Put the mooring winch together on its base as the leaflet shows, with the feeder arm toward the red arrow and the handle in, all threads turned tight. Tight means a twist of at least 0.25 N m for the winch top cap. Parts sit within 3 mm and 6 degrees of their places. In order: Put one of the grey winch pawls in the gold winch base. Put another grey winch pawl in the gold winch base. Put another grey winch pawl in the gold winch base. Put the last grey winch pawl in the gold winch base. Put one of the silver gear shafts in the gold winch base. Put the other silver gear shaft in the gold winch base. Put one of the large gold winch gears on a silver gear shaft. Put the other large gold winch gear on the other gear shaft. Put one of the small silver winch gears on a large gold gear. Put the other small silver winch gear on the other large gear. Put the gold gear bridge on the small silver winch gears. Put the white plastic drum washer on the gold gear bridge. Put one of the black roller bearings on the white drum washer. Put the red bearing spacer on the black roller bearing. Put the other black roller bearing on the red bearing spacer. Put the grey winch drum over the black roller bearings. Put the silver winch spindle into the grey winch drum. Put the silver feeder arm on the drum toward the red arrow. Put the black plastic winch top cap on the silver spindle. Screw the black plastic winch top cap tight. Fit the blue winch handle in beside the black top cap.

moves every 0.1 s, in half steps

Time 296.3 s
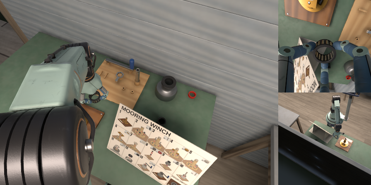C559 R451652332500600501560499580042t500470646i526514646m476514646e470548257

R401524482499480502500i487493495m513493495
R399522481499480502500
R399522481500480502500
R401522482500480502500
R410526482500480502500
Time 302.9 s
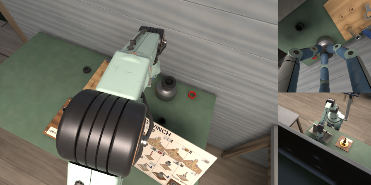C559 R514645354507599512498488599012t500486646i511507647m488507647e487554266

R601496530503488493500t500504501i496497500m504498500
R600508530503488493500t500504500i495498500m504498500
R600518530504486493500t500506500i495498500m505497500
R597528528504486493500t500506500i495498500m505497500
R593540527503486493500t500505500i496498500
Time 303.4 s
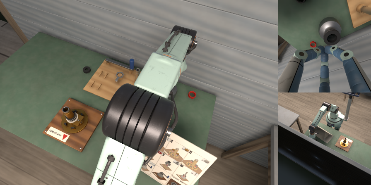C559 R542649362510598515485486598000t500492648i507504648m493504648e499564274

R586554527503486493500t500503499i496497498m504498498
R582564526504486493500t500505497i493495496m507496496
R575572523504486493500t500506497i492495496
R569578521504488493500i493496496
R562582520504488493500
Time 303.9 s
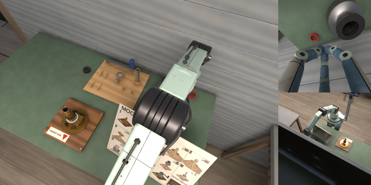C559 R564668368513597519472485595000t500493647i506504648m493504648e512580283

R560586519503488495500
R557588517503488495500
R557590517503488493500
R558590519503488493500
R556586518503490493500t500505497
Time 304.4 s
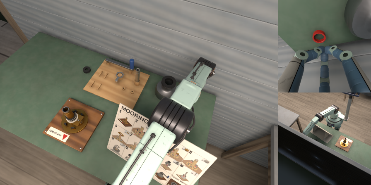C559 R580692372515596522460486591000t500493647i506504648m493504648e522603290

R545572516503492495500
R531552511503494495500
R518528506t500504498
hold
Ri494497497
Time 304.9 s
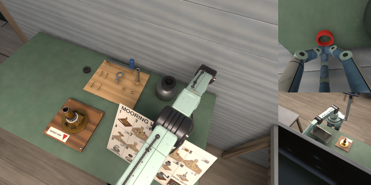C559 R586701374517596523457486589000t500492647i506504648m493504648e527619291

hold
R499504502
R501524504502498500500
R501542506i494497496
R503540503
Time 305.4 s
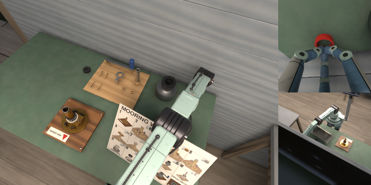C559 R586707375517596524456485588000t500492647i506504648m493504648e527623292

R500528500500500500500m506496497
R494518491497500503500
R488510484491500506500
R485504479489500507500
R481504474488500509500t500507496i490494494m510494494
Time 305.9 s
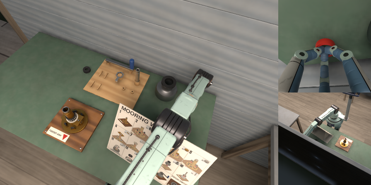C559 R583711371512598518456489589000t500492647i506504647m493503648e527625292

R481502472486500510500i491495495m509495494
R483502473486500510500t500506497m508495495
R482502475488500509500t500507497i491495495m509495495
R484498475487500507500t500506498i492495496m508496496
R488484482t500507497i491494495m510495495
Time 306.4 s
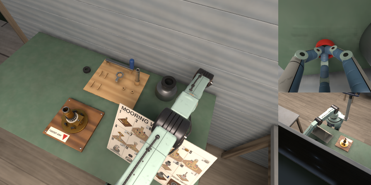C559 R578710364505600507457496590000t500493647i506504647m494504647e527624292

R495470495497500503500t500506497i492495496m508495496
R500476498t500507497i491495495m509495495
Rt500508496i490494494m510494494
Rt500509496i488493493m512494493
Rt500510495i487492492m513493492
R500496500t500509495
